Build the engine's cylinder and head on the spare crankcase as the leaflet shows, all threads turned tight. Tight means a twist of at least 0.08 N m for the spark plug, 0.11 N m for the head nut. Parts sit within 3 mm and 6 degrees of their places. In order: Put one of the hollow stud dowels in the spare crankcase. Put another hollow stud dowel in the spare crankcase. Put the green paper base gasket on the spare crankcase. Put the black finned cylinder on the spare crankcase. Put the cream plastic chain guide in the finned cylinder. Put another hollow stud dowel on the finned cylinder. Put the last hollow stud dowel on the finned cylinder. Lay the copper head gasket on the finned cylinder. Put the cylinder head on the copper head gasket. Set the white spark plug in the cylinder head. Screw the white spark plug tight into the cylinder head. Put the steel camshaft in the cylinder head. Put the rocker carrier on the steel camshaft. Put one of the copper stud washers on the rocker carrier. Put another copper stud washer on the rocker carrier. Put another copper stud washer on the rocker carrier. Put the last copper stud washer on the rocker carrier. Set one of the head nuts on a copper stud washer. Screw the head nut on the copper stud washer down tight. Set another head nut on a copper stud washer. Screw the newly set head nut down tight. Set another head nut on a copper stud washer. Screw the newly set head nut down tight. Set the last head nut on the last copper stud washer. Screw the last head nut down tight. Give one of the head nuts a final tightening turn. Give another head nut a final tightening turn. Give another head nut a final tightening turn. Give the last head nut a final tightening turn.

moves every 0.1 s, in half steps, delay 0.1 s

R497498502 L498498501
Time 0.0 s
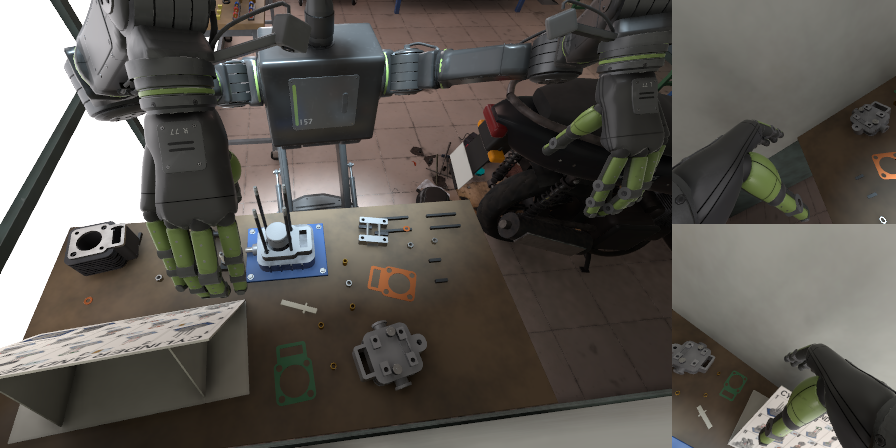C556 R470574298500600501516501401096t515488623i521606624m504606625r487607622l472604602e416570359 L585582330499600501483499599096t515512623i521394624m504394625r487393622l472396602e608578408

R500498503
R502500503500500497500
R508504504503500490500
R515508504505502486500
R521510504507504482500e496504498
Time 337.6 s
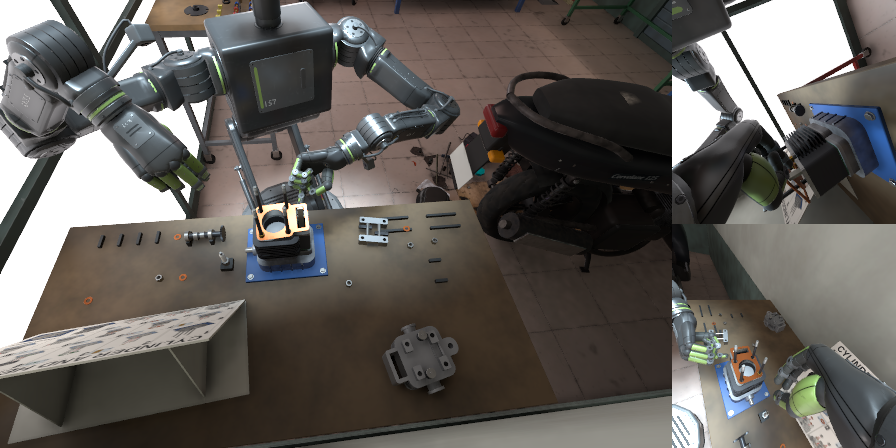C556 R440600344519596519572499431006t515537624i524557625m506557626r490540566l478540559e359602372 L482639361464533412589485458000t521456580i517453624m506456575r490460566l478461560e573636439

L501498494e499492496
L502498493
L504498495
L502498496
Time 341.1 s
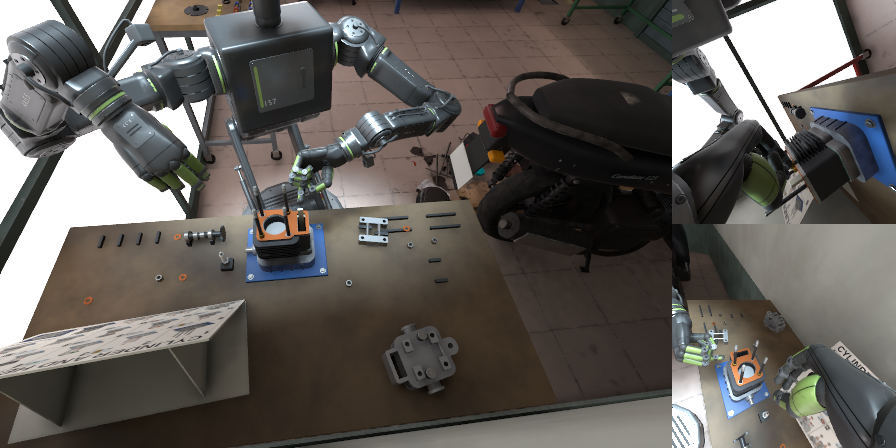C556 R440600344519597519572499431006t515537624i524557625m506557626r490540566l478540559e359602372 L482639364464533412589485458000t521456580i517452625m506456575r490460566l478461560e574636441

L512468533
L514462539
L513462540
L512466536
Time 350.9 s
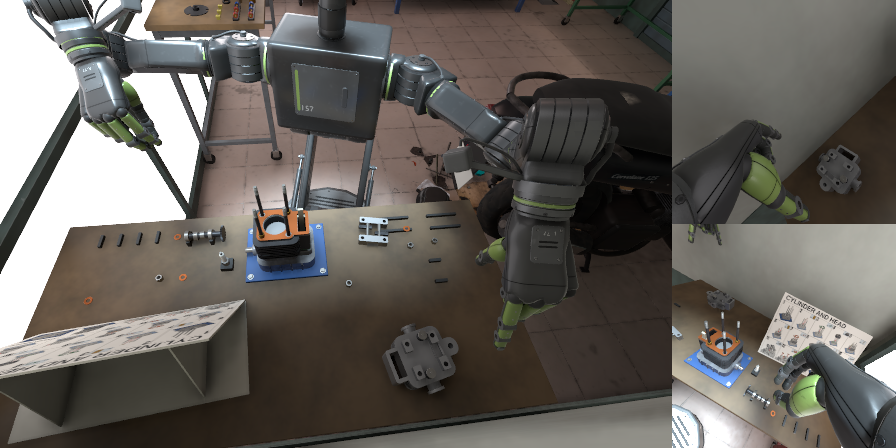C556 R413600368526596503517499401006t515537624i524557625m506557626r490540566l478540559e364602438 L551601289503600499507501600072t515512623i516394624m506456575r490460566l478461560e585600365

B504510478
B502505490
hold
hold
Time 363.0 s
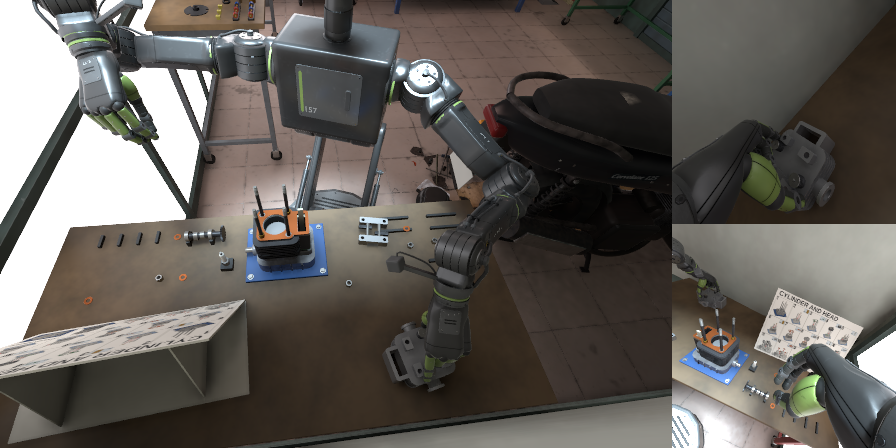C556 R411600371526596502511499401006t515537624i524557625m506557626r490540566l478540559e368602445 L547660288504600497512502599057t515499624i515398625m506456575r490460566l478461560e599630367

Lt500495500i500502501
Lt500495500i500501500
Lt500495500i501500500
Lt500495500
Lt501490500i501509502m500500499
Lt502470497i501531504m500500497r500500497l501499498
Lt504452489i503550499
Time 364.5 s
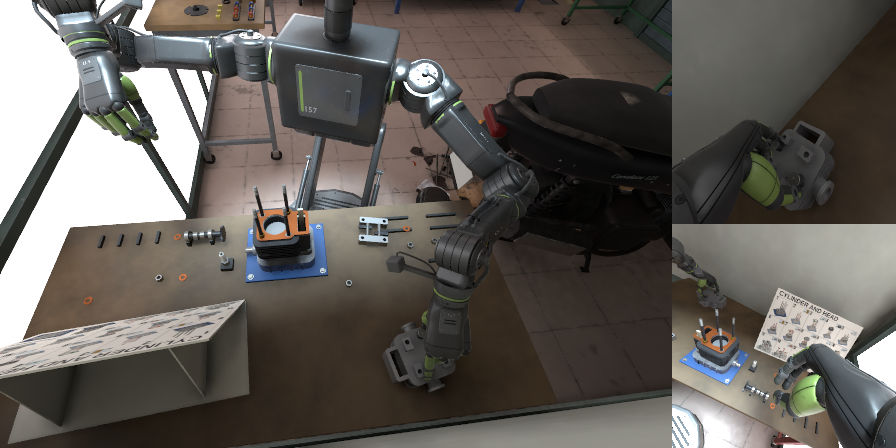C556 R411600371526596502511499401006t515537624i524557625m506557626r490540566l478540559e368602445 L547660288504600498512501599048t515490624i514400625m506456567r490460559l479460554e599630367

Lm500500497l500499498
hold
Lm500499498r500499499l500499499
hold
L502496503
L502490503t503454487r499499499
L501484502
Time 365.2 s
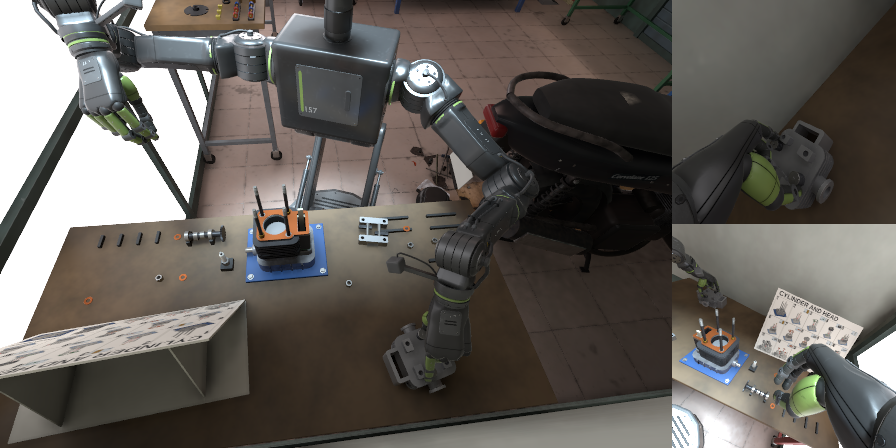C556 R411600370526596502511499401006t515537624i524557625m506557626r490540566l478540559e368602445 L547660288504600499512501599048t515490624i513399625m506455563r490458556l478459551e598630367

L501476502
L500472503
L498472501
L498474501
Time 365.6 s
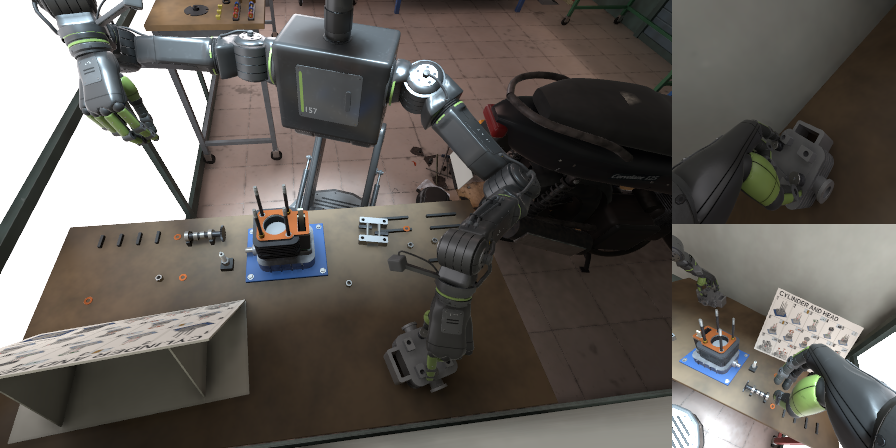C556 R412600370526596502511499401006t515537624i524557625m506557626r490540566l478540559e368602445 L547658288504600498512501599048t515490624i513399625m506455563r490458556l478459551e599629367

hold
hold
hold
hold
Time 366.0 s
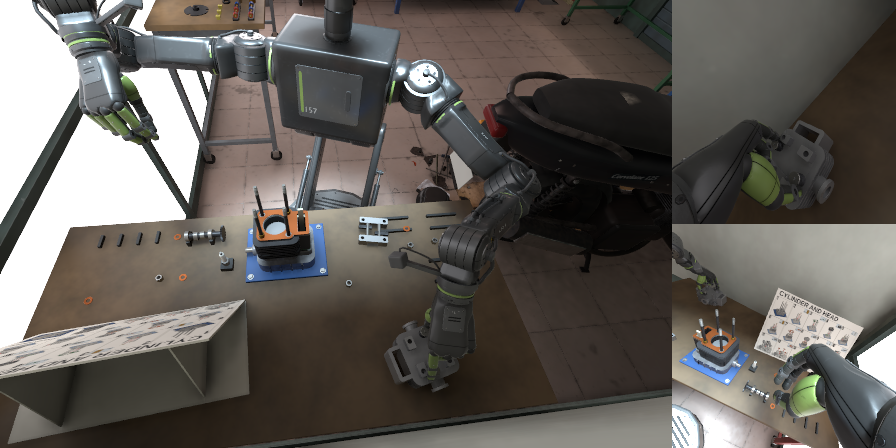C556 R412600370526596502511499401006t515537624i524557625m506557626r490540566l478540559e368602445 L547656288504600498512502599048t515490624i513399625m506455563r490458556l478459551e599629367

L500490503t502453487i506556497r500499500
hold
L498488504
hold
hold
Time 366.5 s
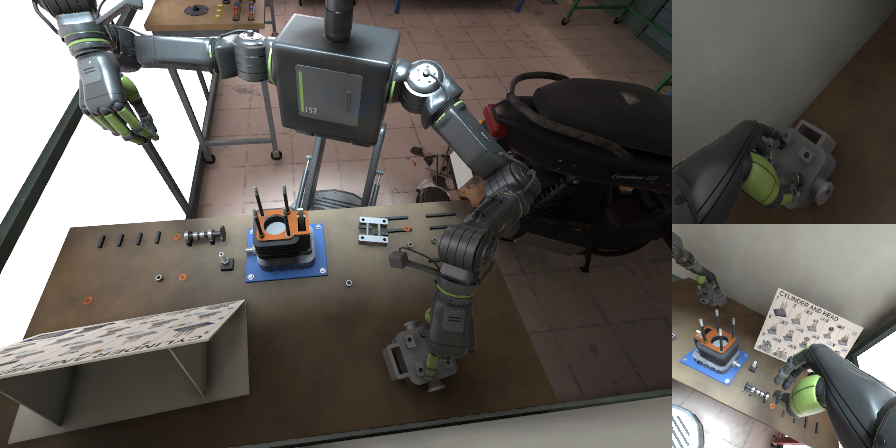C556 R412600370526596502511499401006t515537624i524557625m506557626r490540566l478540559e368602445 L547656288504600498512502599047t512489624i518399625m506455563r490457556l478458551e599629367

hold
L496490505500506500500t506454486
L496490508500514500500
L494490512497524500500t508454486i500556496
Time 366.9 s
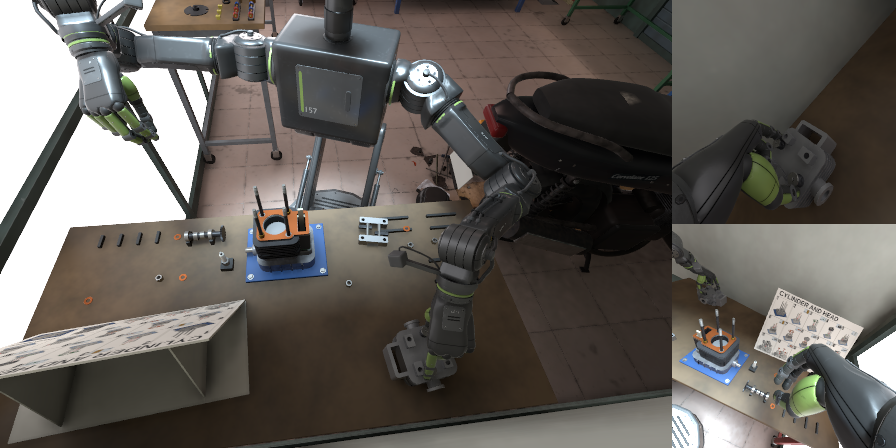C556 R412600370526596502511499401006t515537624i524557625m506557626r490540566l478540559e368602445 L546656288504600498514501599047t512489624i519399625m506455563r490457556l478458551e599629367

L492490516497532500500
L492490519498536501500
L492490519498538501500
L490490520500538500500
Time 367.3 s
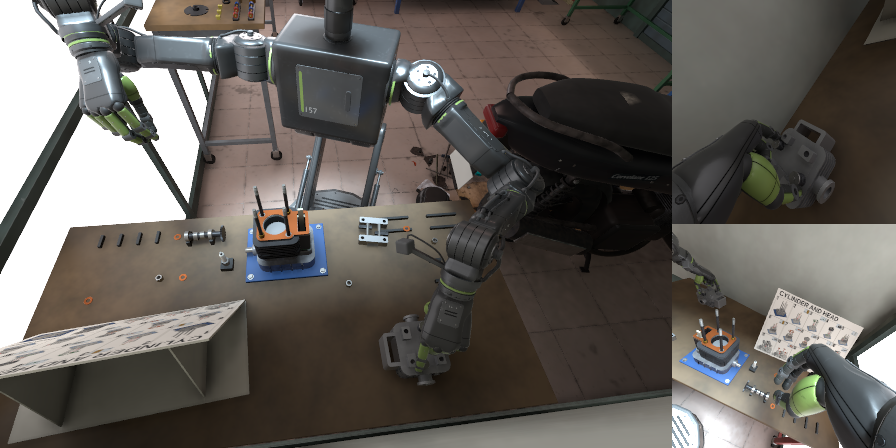C556 R412600370526596502511499401006t515537624i524557625m506557626r490540566l478540559e368602445 L545655291504600496535502594048t515489625i516399625m506455563r490457556l478458551e602629369

L490490520500538500500
L490490517498538501500
L489490518498540501500
L490490520500540500500
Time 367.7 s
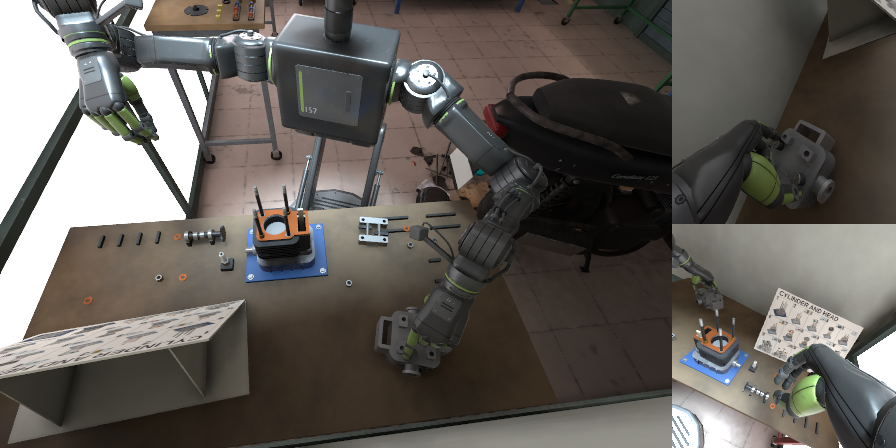C556 R412600370526596502511499401006t515537624i524557625m506557626r490540566l478540559e368602445 L543655295502600495560502580048t516490625i516399625m506455563r490457556l478458551e603629371

L490490520500538500500
L489492518498538501500
L489492518498538501500e496496495
L492492519500538500500
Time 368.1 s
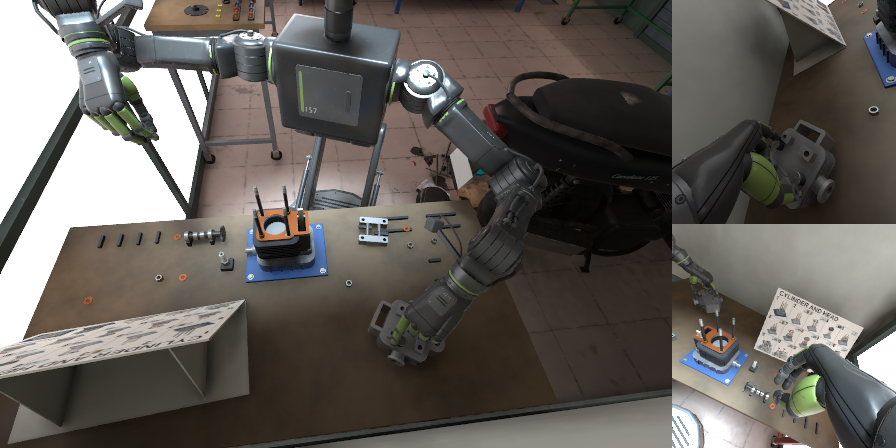C556 R412600370526596502511499401006t515537624i524557625m506557626r490540566l478540559e368602445 L541655298501600495581503559048t516490625i515399625m506455563r490457556l478458551e603629371

L492492519500538500500
L490494520498538501500
L489494518498538501500
L490494517500538500500
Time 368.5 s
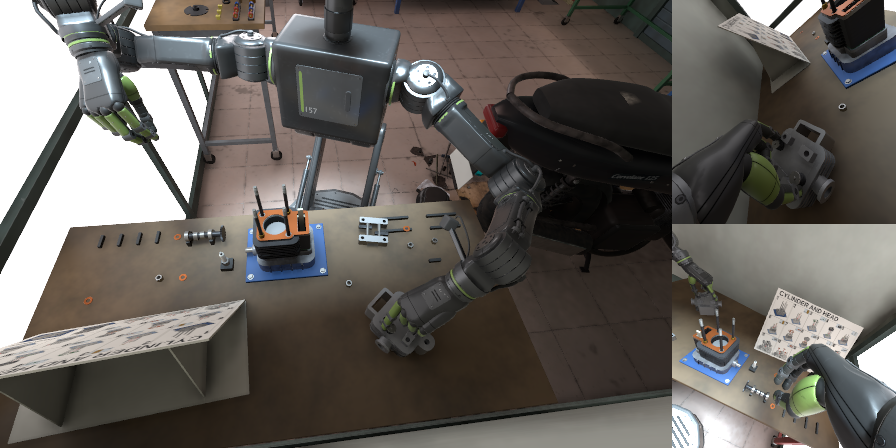C556 R412600370526596502511499401006t515537624i524557625m506557626r490540566l478540559e368602445 L539655302499600494594503533048t516490625i515399625m506455563r490457556l478458551e602629369

L490494517500538500500
L492494516500532500500
L492498516498526501500
L496502511500518500500
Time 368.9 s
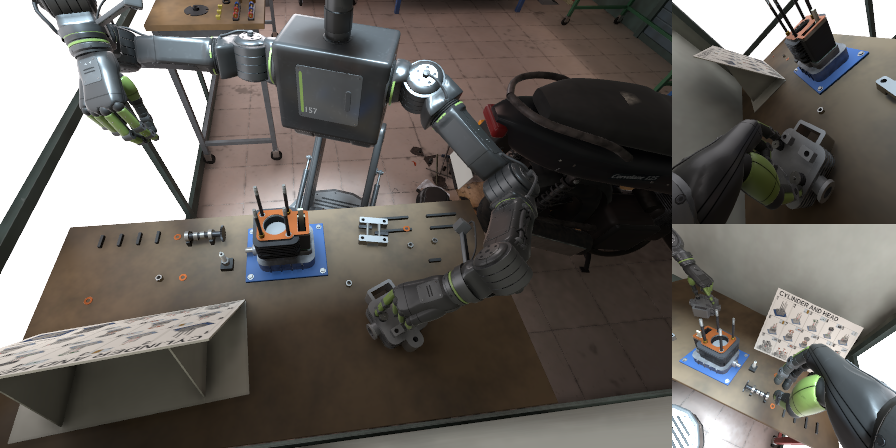C556 R412600370526596502511499401006t515537624i524557625m506557626r490540566l478540559e368602445 L537656305497600495600503507048t516489625i515399625m506455563r490457556l478458551e598630367

L498506507500512500500
L498502504
hold
hold
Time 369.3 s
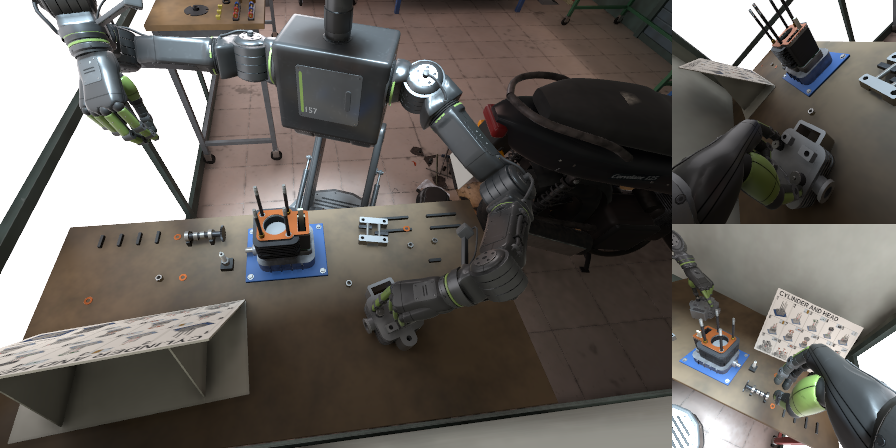C556 R412600370526596502511499401006t515537624i524557625m506557626r490540566l478540559e368602445 L536658306497600495600503497048t516490625i515399625m506455563r490457556l478458551e597631366

hold
L501494502
L501498502
L502500503
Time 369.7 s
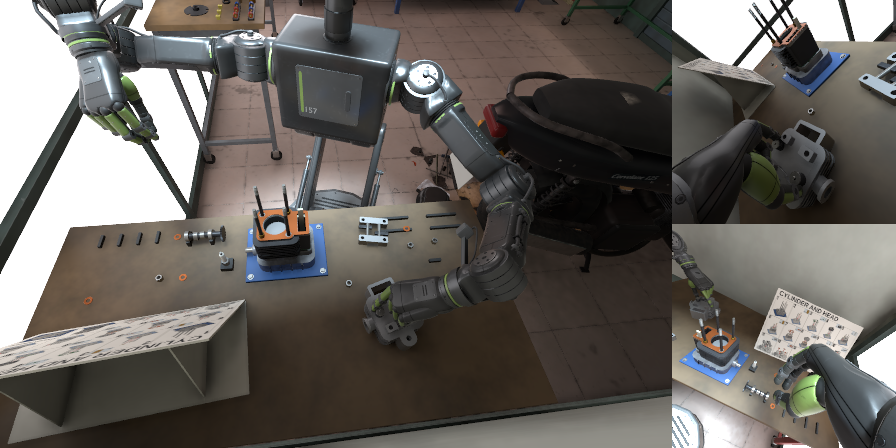C556 R412600370526596502511499401006t515537624i524557625m506557626r490540566l478540559e368602445 L536658306497600495600503497048t516490625i515399625m506455563r490457556l478458551e597631366

L501500504
L500500503
L500502503
L502504503
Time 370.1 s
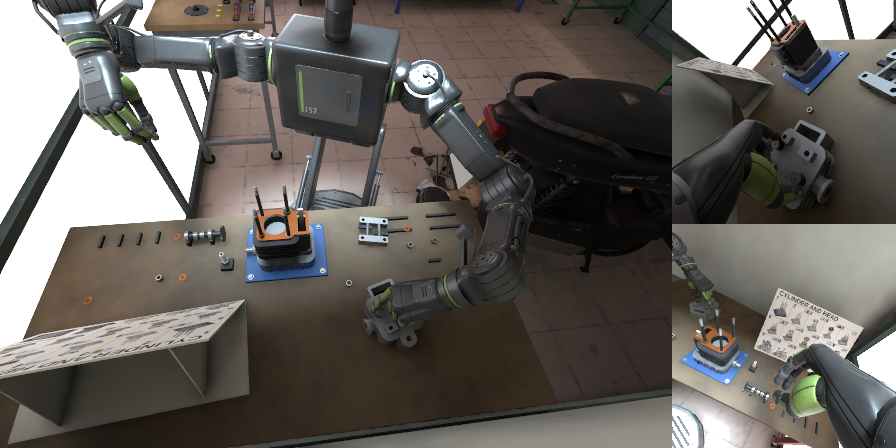C556 R412600371526596502511499401006t515537624i524557625m506557626r490540566l478540559e368602445 L536660306497600495600503497047t516489625i515399625m506455563r490457556l478458551e597631366

L504506502
L503492500
Lt503455487
hold
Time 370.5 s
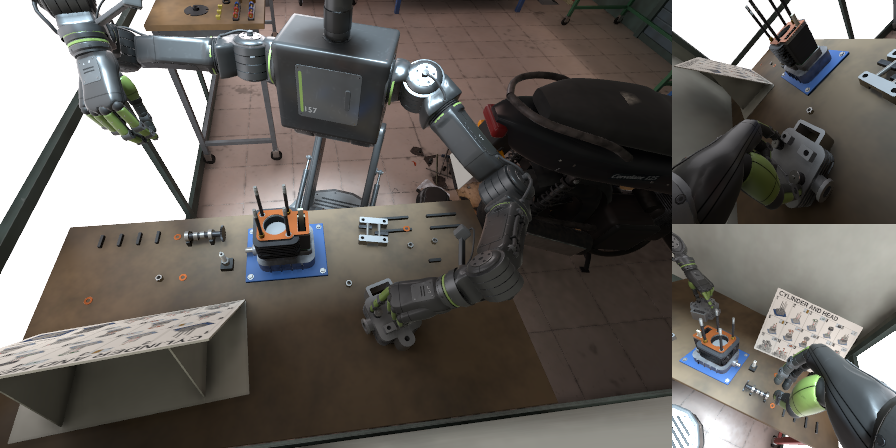C556 R411600371526596502511499401006t515537624i524557625m506557626r490540566l478540559e368603445 L536660306498600495600502497047t516489624i515398625m506455563r490457556l478458551e597631366

hold
hold
hold
L502496503
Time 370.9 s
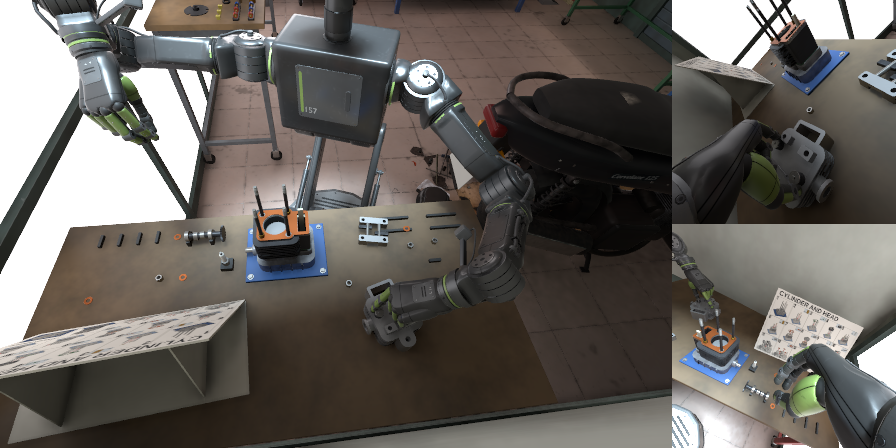C556 R412600370526596502511499401006t515537624i524557625m506557626r490540566l478540559e368602445 L536660306497600495600503497047t515489625i515398625m506455563r490457556l478458551e597631366

L502502503t502465492i501543501
L501502502500500500500t501488499i500514503
Lt500501500i500499500
Lt501503500i501497499
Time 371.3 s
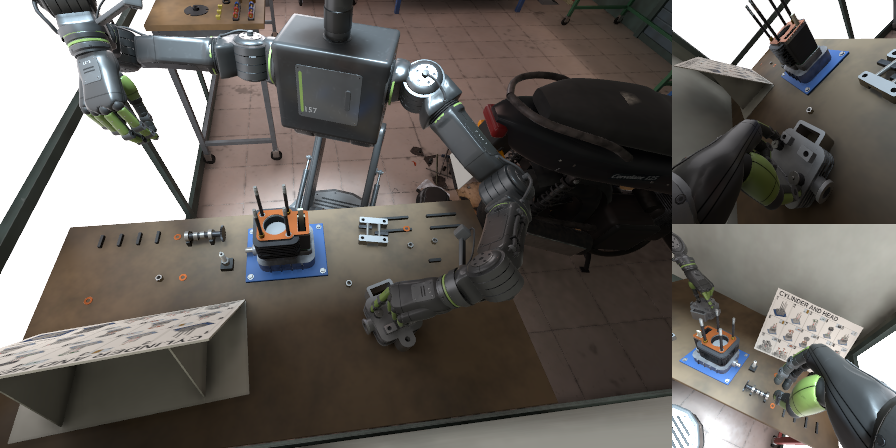C556 R411600371526596502511499401006t515537624i524557625m506557626r490540566l478540559e368602445 L536660306498600495600502497049t515490624i515397625m506455563r490457556l478458551e597631366

Lt501505500i501496499
Lt501523498i501498499m500501505r500502503l500501501
Lt501529494i500498499m500501506r500501503l501502505
Lt500520496m500500506r500502506l500501504
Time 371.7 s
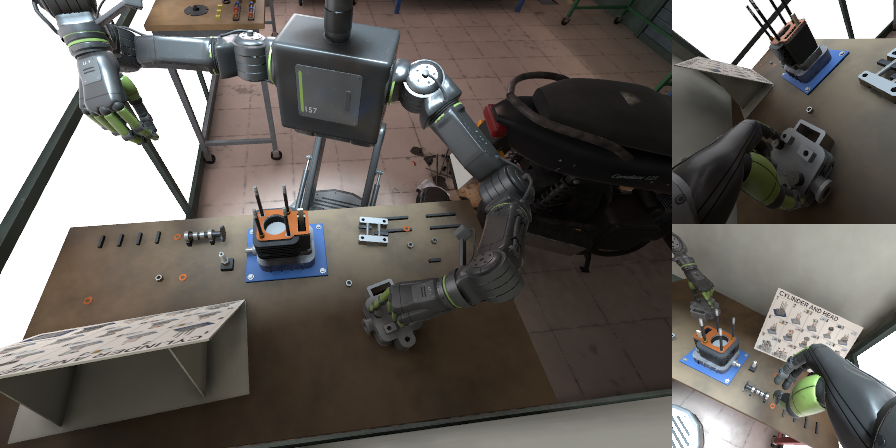C556 R411600371526596502511499401006t515537624i524557625m506557626r490540566l478540559e368603445 L536660306497600495600503497065t516505624i516394624m506456565r490458557l478459552e597631366

Lt499504499m500500506r500500504l500501503
Lt499496502m500500506l500500502
Lt500495502i499499499r500500502
Lr500500502l501500502
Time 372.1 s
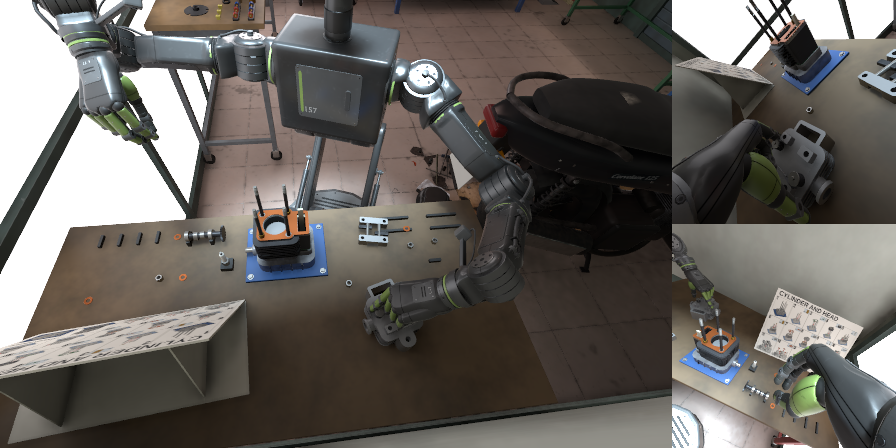C556 R411600371526596502511499401006t515537624i524557625m506557626r490540566l478540559e368603445 L536660306497600495600503497074t515515622i516395624m506456573r490459562l478460556e597632366

Lr500500502
Lr500500502l501500502
Lt500499500i500497499
Lr500501501
Lr500501501l500500501
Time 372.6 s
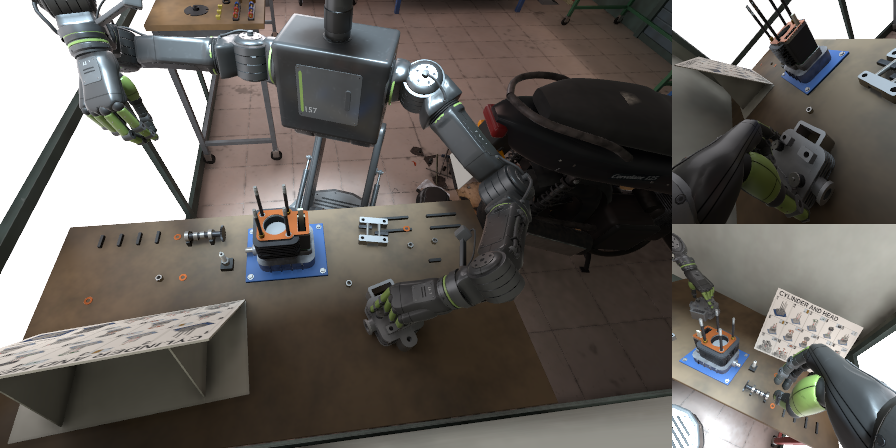C556 R411600370526596502511499401006t515537624i524557625m506557626r490540566l478540559e368603445 L536660306497600495600503497072t515512623i515395624m506456574r490459565l479460559e597632366

Li500499500
Li500501500
hold
hold
L494496502
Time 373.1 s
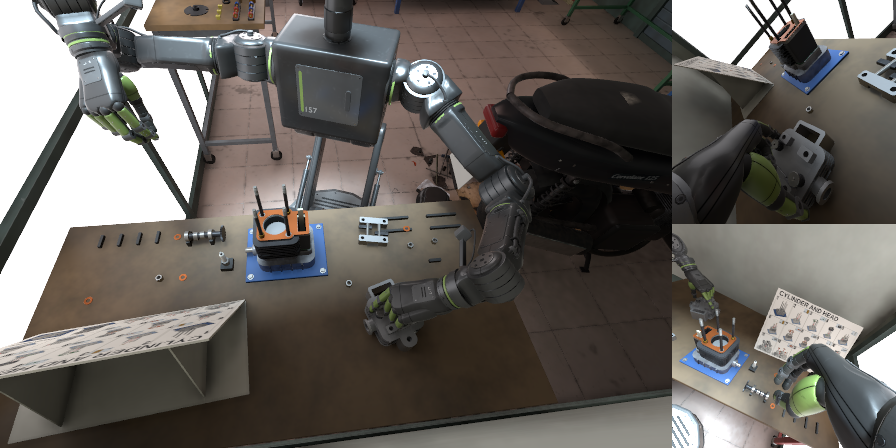C556 R412600371526596502511499401006t515537624i524557625m506557626r490540566l478540559e368602445 L536660306497600495600503497072t515512623i515394623m506456574r490460566l478461559e597632366

L487492502
L488474504
L494456502
L498452501
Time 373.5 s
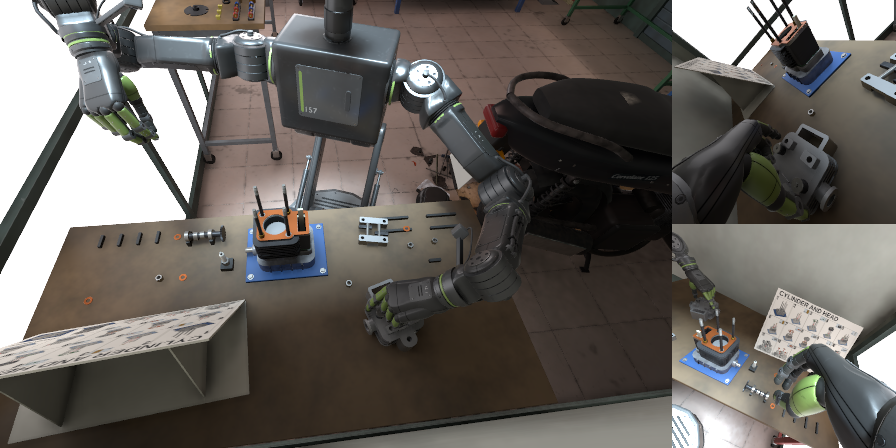C556 R412600370526596502511499401006t515537624i524557625m506557626r490540566l478540559e368603445 L534658307497600495600503497072t515512623i515394623m506456574r490460566l478461559e596631365

L501460502
L501476502
hold
hold
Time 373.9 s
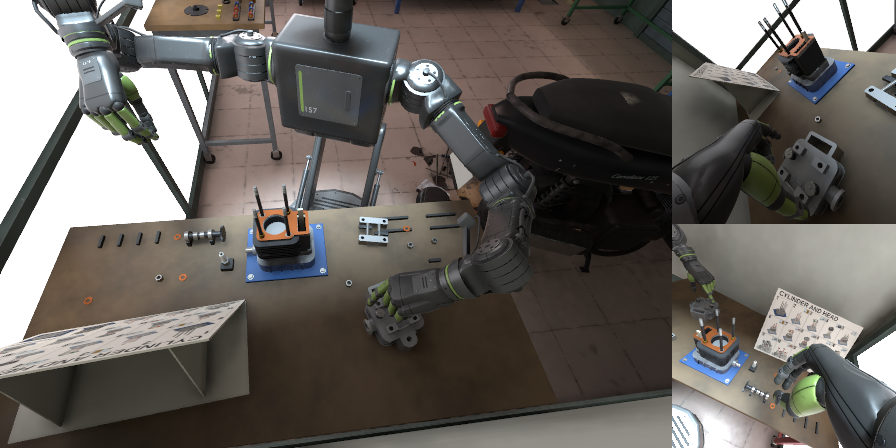C556 R411600371526596502511499401006t515537624i524557625m506557626r490540566l478540559e368602445 L534650307497600495600503497072t515512623i515394623m506456574r490460566l478461559e595628364

L501498502
hold
hold
L501500502
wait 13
L501498502
hold
hold
hold
hold
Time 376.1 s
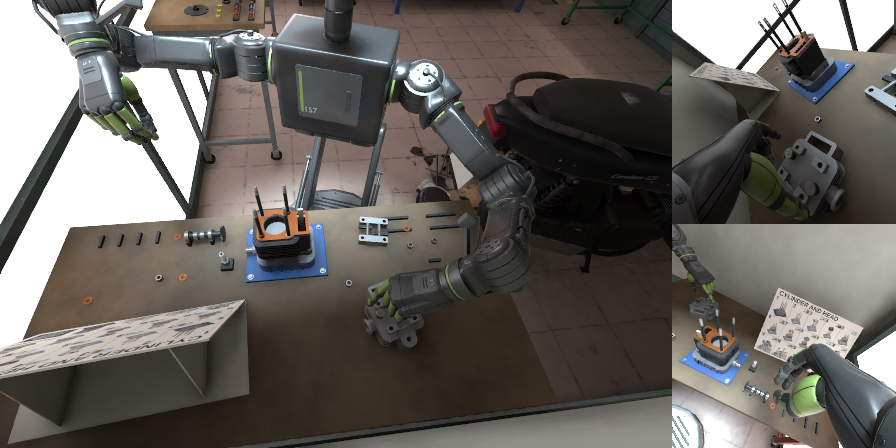C556 R411600371526596502511499401006t515537624i524557625m506557626r490540566l478540559e368602445 L534650306497600495600503497072t515512623i515394623m506456574r490460566l478461559e595628364

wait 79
R519492496500496500500 L501480502
R539486488500494500500 L501460502
R560480480500490500500 L501436502
R577474473500486500500 L502420503
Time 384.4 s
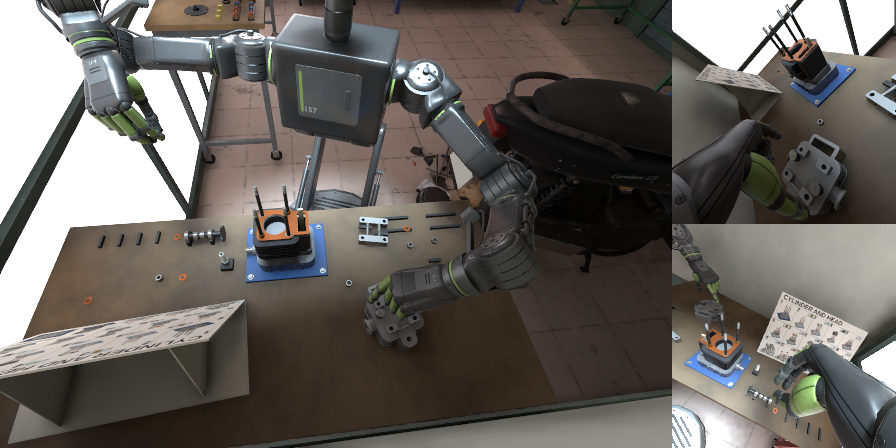C556 R417598369526596503515499401006t515537624i524557625m506557626r490540566l478540559e368602441 L534645306497600495600503497072t515512623i515394623m506456574r490460566l478461559e594626363

R587470470500484500500 L502410503
R592470469500484500500 L501406502
R590470470500484500500e539468428 L500404503e478446484
R584472472499486498500 L501404504e479444486
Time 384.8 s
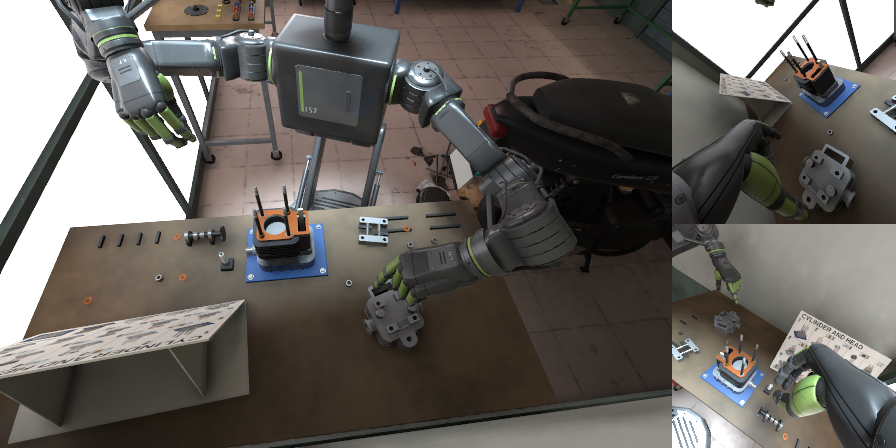C556 R436592361526596506526499404006t515537624i524557625m506557626r490540566l478540559e374596424 L534626306497600495600503497072t515512623i515394623m506456574r490460566l478461559e591618360

R569476479499488498500e520484467 L501408504e475444486
R555482484500490500500e532482459 L500416503
R539486488500494500500 L498430504
R524490492500496500500 L500442503
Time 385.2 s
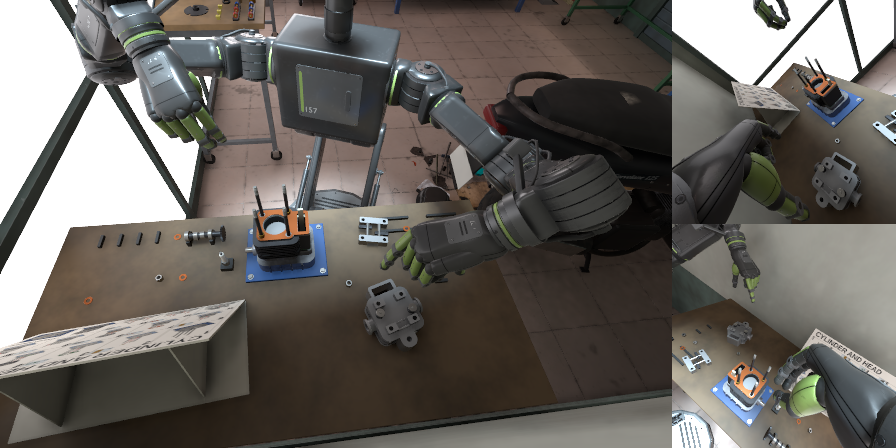C556 R450588356525596509535500406006t515537624i524557625m506557626r490540566l478540559e382590413 L534607306497600495600503497072t515512623i515394623m506456574r490460566l478461559e586606357

R510494497 L500458503
L500474503e497474502
L500486503e498486501
Le501494502
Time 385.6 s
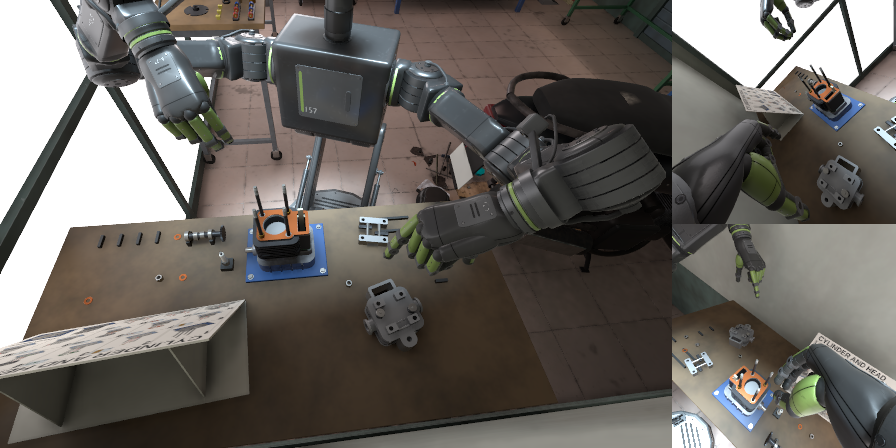C556 R452587355525596509536500407006t515537624i524557625m506557626r490540566l478540559e384589410 L534600306497600495600503497072t515512623i515394623m506456574r490460566l478461559e583599356

hold
hold
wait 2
R498498504
hold
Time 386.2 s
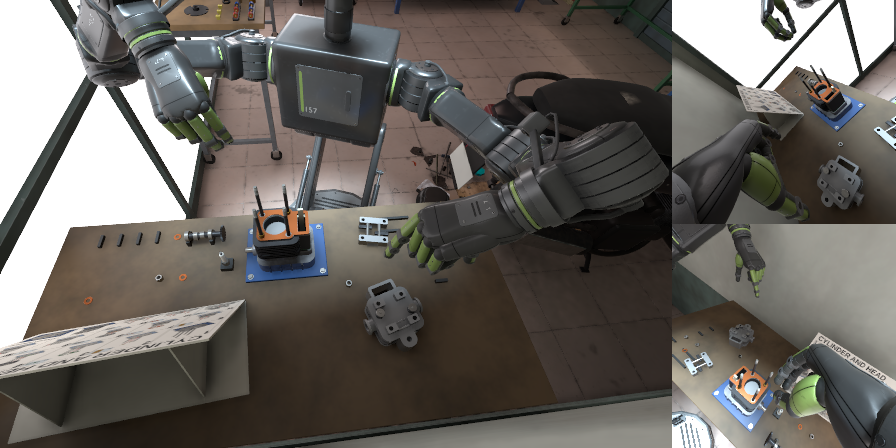C556 R452587355525596509536499407006t515537624i524557625m506557626r490540566l478540559e384589410 L534599306497600495600503497072t515512623i515394623m506456574r490460566l478461559e583598356

R498498504
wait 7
B500498502
B499489509
B498477519
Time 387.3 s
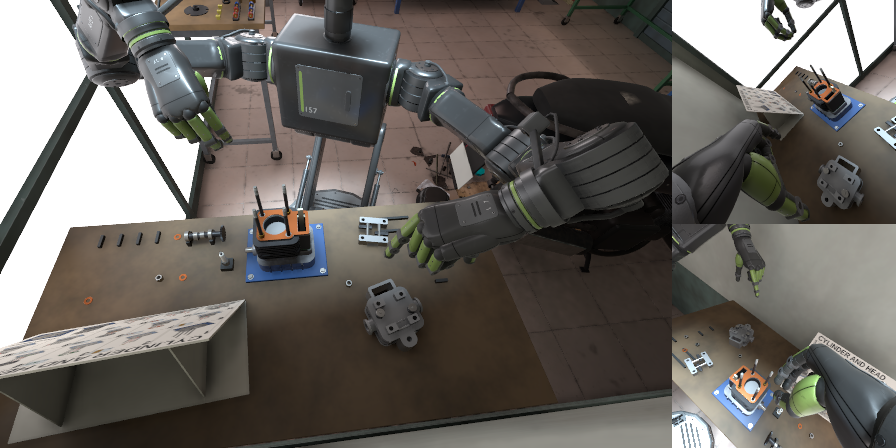C556 R452587355525596509536499407006t515537624i524557625m506557626r490540566l478540559e384589410 L534600306497600495600503497072t515512623i515394623m506456574r490460566l478461559e583598357

B497464530
L486494508 B497454538
B496446545
B496440550
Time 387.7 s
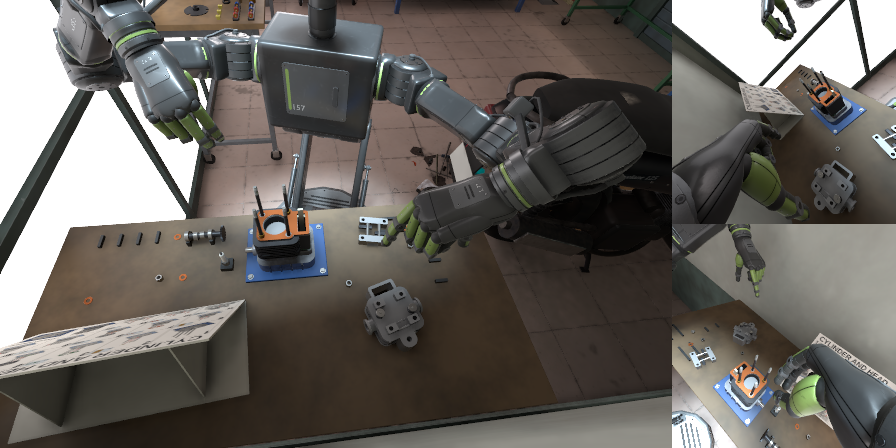C556 R446587356524596511543499410006t515537624i524557625m506557626r490540566l478540559e374589406 L533599314497600495600503505072t515512623i515394623m506456574r490460566l478461559e577598368

B496438553
B497440552
R500498500 B497443548
B497449543
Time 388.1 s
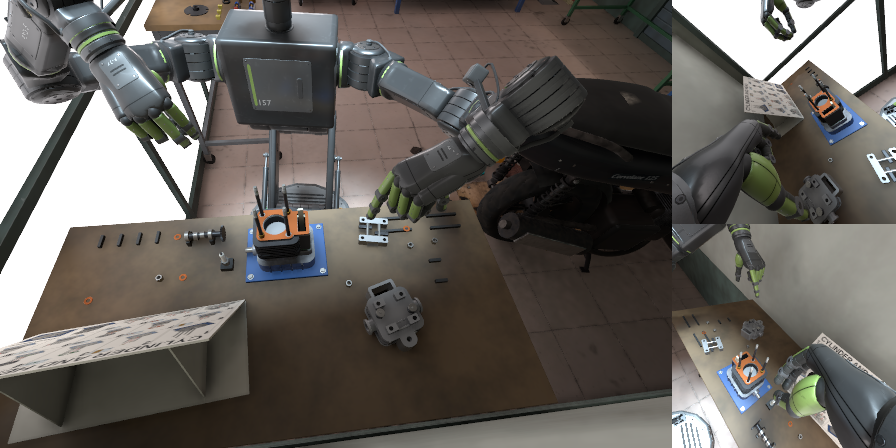C556 R436587356522596515557499418006t515537624i524557625m506557626r490540566l478540559e358589393 L528599328498600494598503520072t515512623i515394623m506456574r490460566l478461559e564598388

B497457536
B498468527
B499481517
B499493507
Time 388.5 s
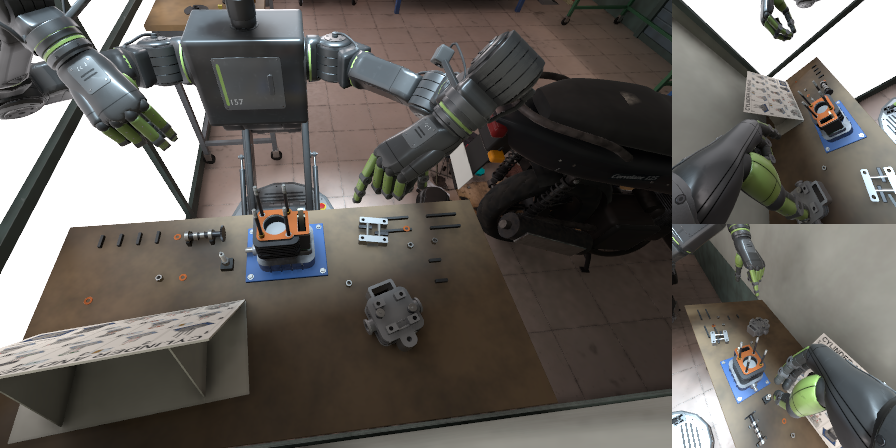C556 R428587354521596517566499425006t515537624i524557625m506557626r490540566l478540559e347589383 L522599337499600494595502531072t515512623i515394623m506456574r490460566l478461559e552598400

hold
hold
hold
hold
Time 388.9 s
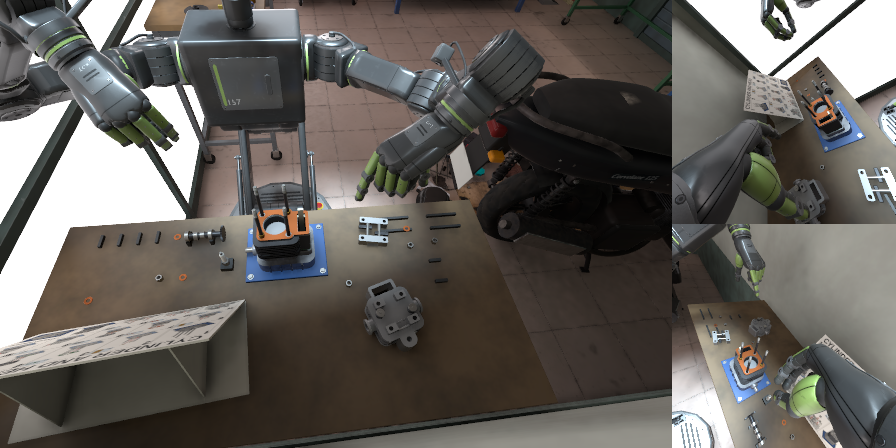C556 R429587354520596517567500425006t515537624i524557625m506557626r490540566l478540559e346589382 L524600338499600494595503533072t515512623i515394623m506456574r490460566l478461559e552598402

hold
hold
hold
hold
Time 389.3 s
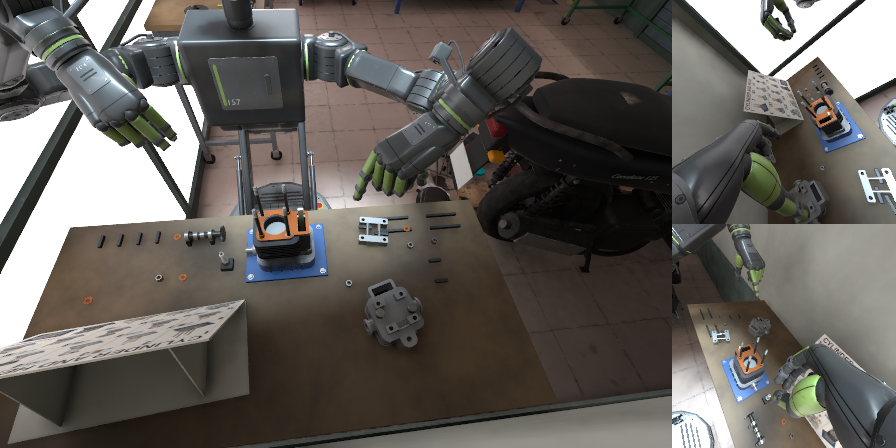C556 R428587354520596517567499425006t515537624i524557625m506557626r490540566l478540559e346589382 L523600338499600494595503532072t515512623i515394623m506456574r490460566l478461559e551598402

hold
hold
hold
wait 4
L500502500500494500500
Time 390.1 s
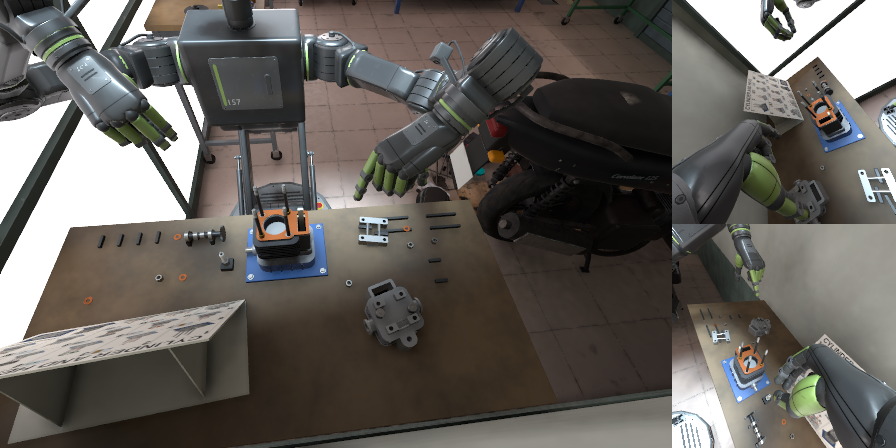C556 R429587354520596517567499425006t515537624i524557625m506557626r490540566l478540559e346589382 L523600338499600494595503532072t515512623i515394623m506456574r490460566l478461559e551598402

L500508497500486500500
L501514492500476500500
L504516489500470500500
L504520489498466501500
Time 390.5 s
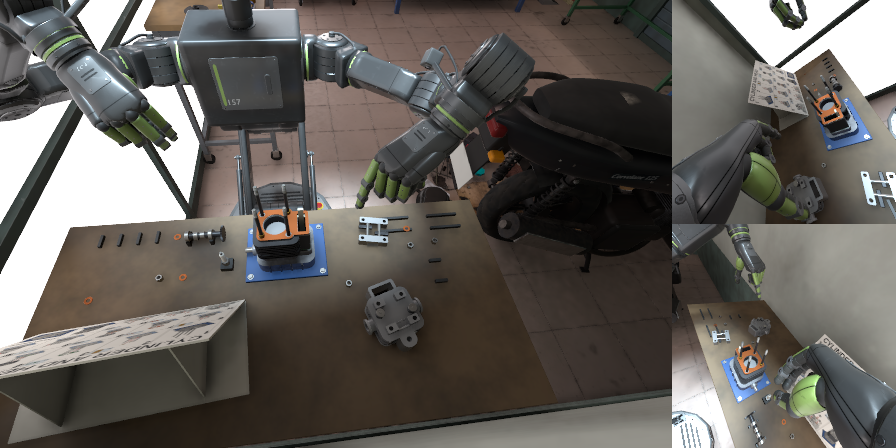C556 R429587354520596517567499425006t515537624i524557625m506557626r490540566l478540559e346589382 L524602336500600494589503545072t515512623i515394623m506456574r490460566l478461559e553600403

L503522488498464501500
L503520488500462500500
L503520488500462500500
L505522486498464501500
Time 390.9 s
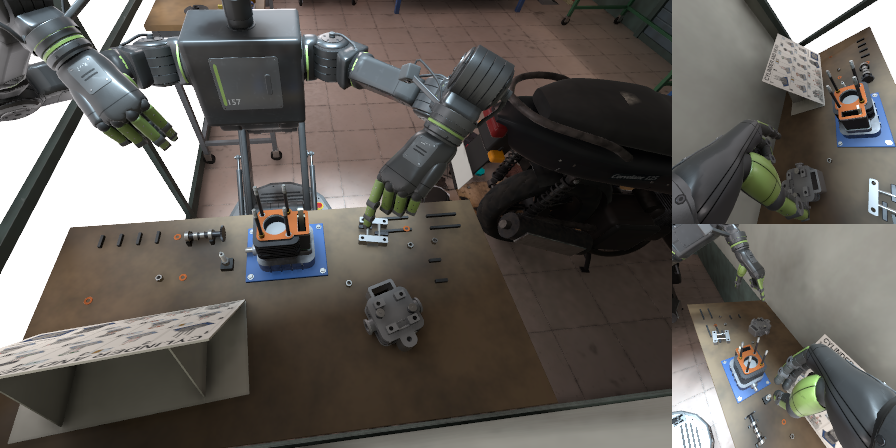C556 R429587354520596517567499425006t515537624i524557625m506557626r490540566l478540559e346589382 L525607333501600495574503567072t515512623i515394623m506456574r490460566l478461559e557604406

L505522486498464501500
L506522488500464500500
L503522488500464500500
L503522488500462500500
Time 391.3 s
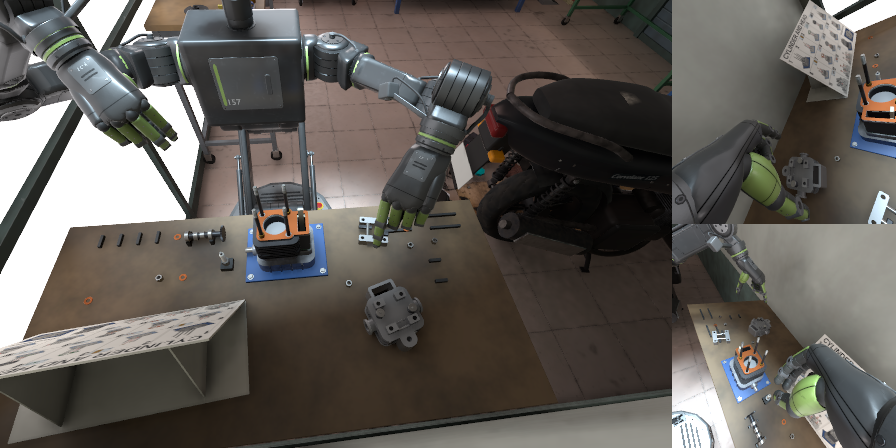C556 R429587354520596517567499425006t515537624i524557625m506557626r490540566l478540559e346589382 L526613330502600495553503585072t515512623i515394623m506456574r490460566l478461559e559607409

L503520488500464500500e504504505
L503520488500464500500e502500503
L503520488498464501500
L503522488498462501500
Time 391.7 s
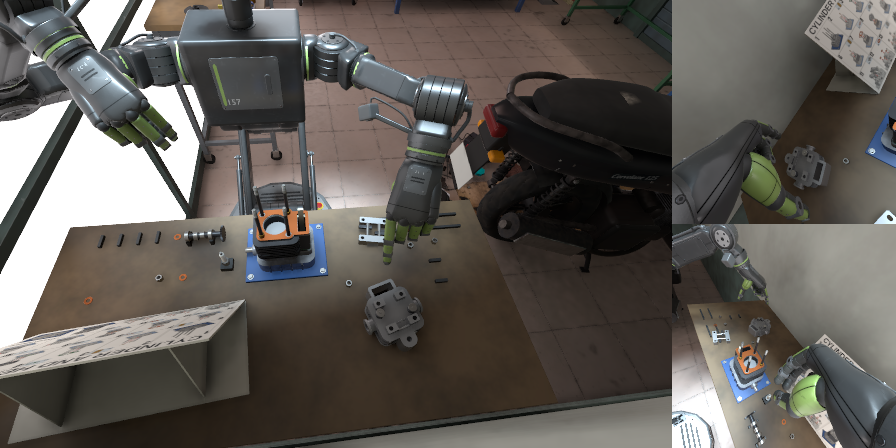C556 R429587354520596517567499425006t515537624i524557625m506557626r490540566l478540559e346589382 L527618327503600496528503596072t515512623i515394623m506456574r490460566l478461559e560608410

L505522486500462500500
L503522488501464502500
L503520488500464500500
L503520488500464500500
